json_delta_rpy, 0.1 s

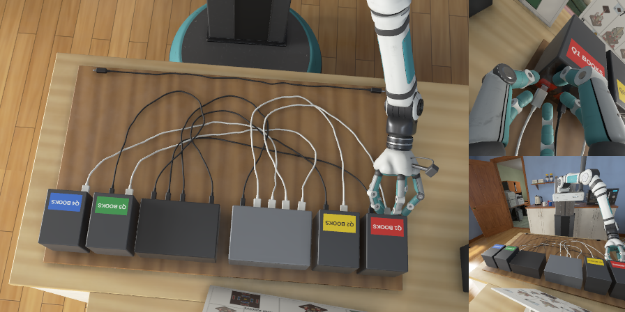R 739 390 76, 86 1 -51, -14 -96 -26, 44, tips 0 -31 146, 26 -9 145, 17 23 146, -17 25 146, -27 -12 146. Base. Camera 1075 31 1412, -31 -2 -95, -7 100 0

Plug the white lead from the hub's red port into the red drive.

{"arm": {"position": {"x": -0.6, "y": 0.1, "z": 2.1}, "rotation": {"roll": -0.4, "pitch": -1.0, "yaw": -0.1}, "grip": 0.33, "ring": {"ring_x": 1.0, "ring_y": -1.4, "ring_z": 0.0}, "little": {"little_x": 1.4, "little_y": 0.3, "little_z": 0.0}}}
